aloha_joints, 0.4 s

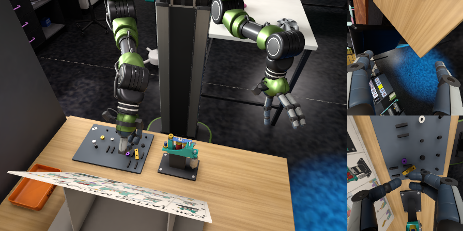R joints -24 6 83 -24 -53 -142, 540 -55 923, 3 0 -100, -100 9 -3, 12, tips 0 -15 130, 12 14 130, -12 14 131. L joints 29 -16 118 0 -97 0, 413 404 1009, 61 33 -72, -63 -34 -69, 126, tips 0 75 145, 12 -74 147, -12 -74 147. Torso joints 816. Base. Camera 952 165 1533, -68 -13 -72, -20 98 1
[0.503, -0.286, 2.057, -0.002, -1.699, -0.004, 1.00, 0.000, 0.075, 0.145, 0.012, -0.074, 0.147, -0.012, -0.074, 0.147, -0.423, 0.105, 1.445, -0.416, -0.932, -2.485, 0.09, 0.000, -0.015, 0.130, 0.012, 0.014, 0.130, -0.012, 0.014, 0.131, 0.816, 0.000, 0.000, 0.000]

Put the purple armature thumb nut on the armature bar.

[0.503, -0.286, 2.057, -0.002, -1.699, -0.004, 1.00, 0.000, 0.075, 0.145, 0.012, -0.074, 0.147, -0.012, -0.074, 0.147, -0.372, 0.075, 1.427, -0.357, -0.829, -2.604, 0.09, 0.000, -0.015, 0.130, 0.012, 0.013, 0.131, -0.012, 0.014, 0.131, 0.816, 0.000, 0.000, 0.000]
